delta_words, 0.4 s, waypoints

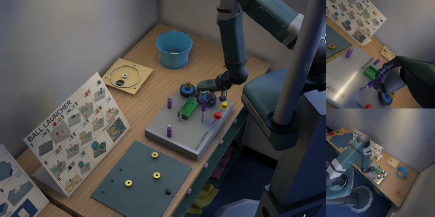R 177 1229 1164, 0 100 1, -82 -1 58, 11, tips 15 34 124, 24 60 125, 6 59 125. Base. Camera 2249, 0 74 68, 100 0 0

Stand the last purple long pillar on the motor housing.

R right 1 down 9 near 1 cw 1 tipleft 1 close 11t501511497i499494498m500495498 B500500500
